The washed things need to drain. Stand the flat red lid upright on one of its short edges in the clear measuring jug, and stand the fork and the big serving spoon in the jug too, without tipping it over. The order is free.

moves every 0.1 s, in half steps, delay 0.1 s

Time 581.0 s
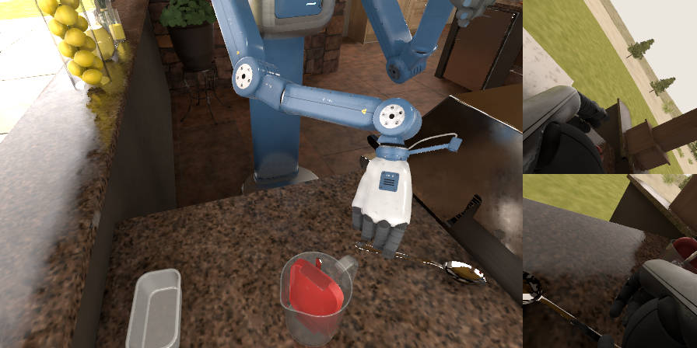C539 R566643350509600496459500409016t524540655i524593657m509562605r486557594l470556585e492585462 L588522423412503453454481587136t521515675i530352677m506351678r482350673l460353646e639608541

R497542505500498500500
R499538506
R497528503
R497516503498500500500
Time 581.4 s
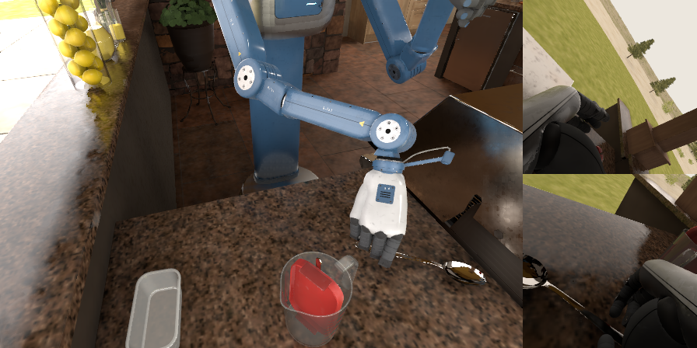C539 R566652351509600497460501408016t524540655i524593657m509562605r486557594l470556585e494587464 L588522423412503453453481586136t521515675i530352677m506351678r482350673l460353646e639608541

R497510503
hold
R498500501
hold
hold
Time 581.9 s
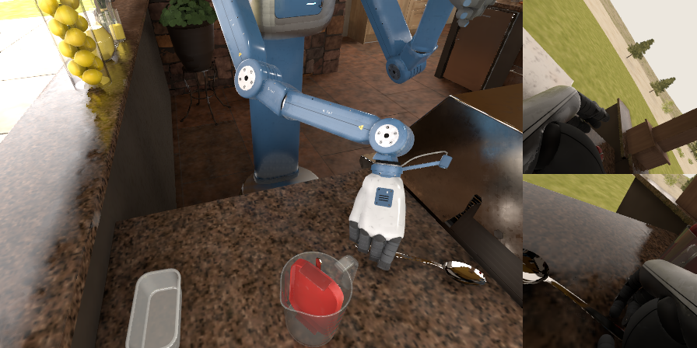C539 R566654351509600496460500408016t524540655i524593656m509562605r486557594l470556585e494587464 L588522423412503453454481587136t521515675i530352677m506351678r482350673l460353646e639608541

R498502501
R498504501t501500500
hold
Rt501501500
Ri500501501
hold
Rt500502501i500499501
Rt500505501i500496501
Rt500504500
Rt500503500i501495500
